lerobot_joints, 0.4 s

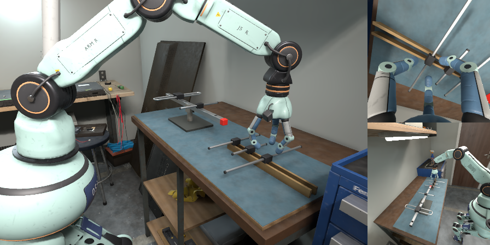R joints 11 37 72 2 61 -120, 574 -110 96, -1 0 -100, -32 95 1, 50, tips 0 -33 146, 29 16 146, -29 16 146. Torso joints 230. Base. Camera 215 -677 396, 17 92 -35, 98 -18 0
{"j1.pos": 10.7, "j2.pos": 37.4, "j3.pos": 72.0, "j4.pos": 2.2, "j5.pos": 61.5, "j6.pos": -120.2, "grip.pos": 35, "thumb_x.pos": 0.0, "thumb_y.pos": -32.7, "thumb_z.pos": 146.5, "index_x.pos": 28.6, "index_y.pos": 16.3, "index_z.pos": 146.1, "middle_x.pos": -28.9, "middle_y.pos": 16.1, "middle_z.pos": 146.2, "t1.pos": 230.4, "forward.pos": 0.0, "left.pos": 0.0, "turn_left.pos": 0.0}

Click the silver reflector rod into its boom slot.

{"j1.pos": 10.6, "j2.pos": 39.6, "j3.pos": 73.3, "j4.pos": 2.3, "j5.pos": 58.0, "j6.pos": -120.3, "grip.pos": 34, "thumb_x.pos": 0.0, "thumb_y.pos": -30.3, "thumb_z.pos": 146.4, "index_x.pos": 27.1, "index_y.pos": 15.3, "index_z.pos": 146.0, "middle_x.pos": -26.9, "middle_y.pos": 15.0, "middle_z.pos": 146.2, "t1.pos": 230.4, "forward.pos": 0.0, "left.pos": 0.0, "turn_left.pos": 0.0}
